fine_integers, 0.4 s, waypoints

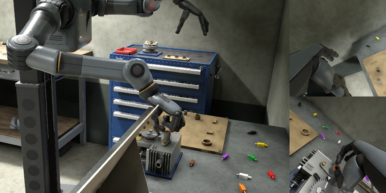R 532 -509 103, 2 -1 -100, 99 -15 2, 5, tips 17 30 108, 25 60 109, 6 45 64, -13 42 57. L 606 -12 363, 0 0 -100, -100 0 0, 96, tips 17 13 122, 29 -106 123, 6 -107 125, -18 -107 121. Base. Camera 523 -1417 522, -7 95 -32, 99 9 4
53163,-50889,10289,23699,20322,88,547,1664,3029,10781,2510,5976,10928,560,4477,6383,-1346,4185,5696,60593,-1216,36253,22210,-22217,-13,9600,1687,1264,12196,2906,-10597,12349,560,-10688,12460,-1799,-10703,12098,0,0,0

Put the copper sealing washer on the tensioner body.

53165,-50894,10271,23700,20322,88,890,1641,2759,10779,2510,6228,10939,560,4479,6374,-1322,4106,5740,60600,-1216,36254,22211,-22216,-11,9600,1687,1264,12196,2906,-10597,12349,560,-10688,12460,-1800,-10704,12098,2,0,-3
